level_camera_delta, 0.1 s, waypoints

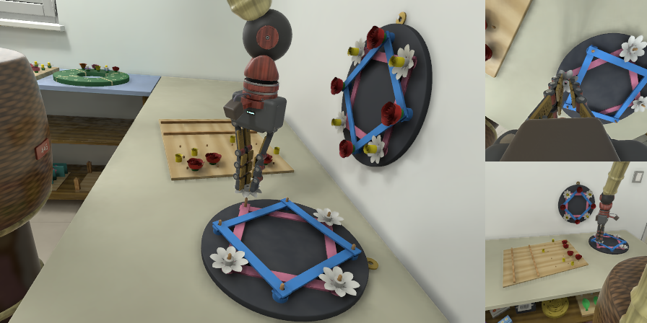R 42 297 544, 0 100 1, 85 1 -53, 14. Base. Camera 1161, 4 42 90, 100 -10 0

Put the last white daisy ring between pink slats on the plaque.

R501503497499499500498 B500500500
